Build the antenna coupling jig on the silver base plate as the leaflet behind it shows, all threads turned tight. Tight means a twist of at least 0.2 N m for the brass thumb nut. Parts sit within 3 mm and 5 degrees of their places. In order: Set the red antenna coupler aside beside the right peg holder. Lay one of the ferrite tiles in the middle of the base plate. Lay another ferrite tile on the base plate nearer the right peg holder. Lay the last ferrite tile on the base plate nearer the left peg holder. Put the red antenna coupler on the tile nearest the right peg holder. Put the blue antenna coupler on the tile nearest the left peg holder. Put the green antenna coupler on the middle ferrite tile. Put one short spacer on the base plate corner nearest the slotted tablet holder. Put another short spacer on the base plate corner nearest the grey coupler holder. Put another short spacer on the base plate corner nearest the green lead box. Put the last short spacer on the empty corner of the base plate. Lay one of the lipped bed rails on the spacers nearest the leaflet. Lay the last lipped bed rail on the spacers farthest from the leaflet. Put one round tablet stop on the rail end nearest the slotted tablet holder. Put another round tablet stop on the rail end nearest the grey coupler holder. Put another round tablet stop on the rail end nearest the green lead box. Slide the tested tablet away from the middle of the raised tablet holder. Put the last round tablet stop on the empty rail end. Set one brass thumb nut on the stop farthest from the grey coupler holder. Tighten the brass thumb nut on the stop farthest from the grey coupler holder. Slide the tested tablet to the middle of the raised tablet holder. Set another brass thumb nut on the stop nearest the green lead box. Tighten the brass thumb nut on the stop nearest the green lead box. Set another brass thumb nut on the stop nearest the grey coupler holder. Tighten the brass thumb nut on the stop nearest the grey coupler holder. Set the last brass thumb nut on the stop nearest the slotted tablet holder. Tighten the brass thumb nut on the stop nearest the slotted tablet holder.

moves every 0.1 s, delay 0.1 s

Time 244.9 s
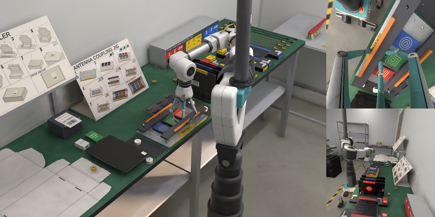C534 R523833723497600502421496561042t500465699i520513698m479512698e588747781

R501496498502500502500
hold
hold
hold
hold
hold
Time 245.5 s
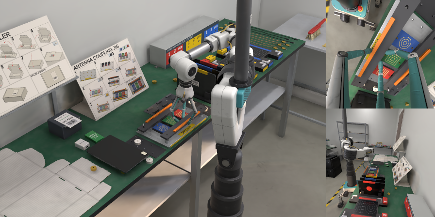C534 R523832723495600504421494561042t500465699i520513698m480512698e588746781

Rt499516497i501491499m503491498
hold
hold
hold
R501498499
hold
hold
R501498499
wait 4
R501499499
R501500499
hold
R501500498
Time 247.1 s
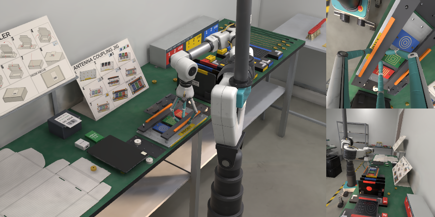C534 R523832723495600504421494561042t500465699i521513698m480512698e589746781

R500500498
R500500499
hold
hold
R501499499
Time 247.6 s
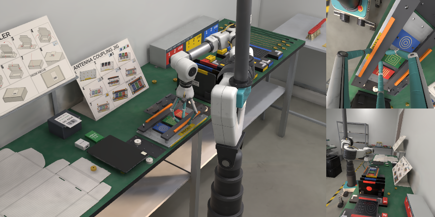C534 R523832723495600504421494561042t500465699i521513698m480512698e589746781

R501499498
hold
R500499498
R500500498
R500500499
R500501499
R500502499
R500503499
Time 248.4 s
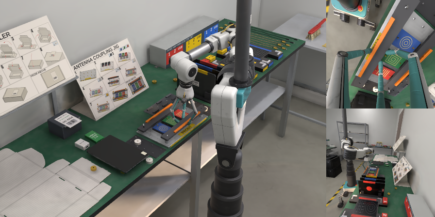C534 R523833723495600504421494561042t500465699i521513698m480512698e589747781

R500504499
R501505499
R501506499
R501506499
R500507499
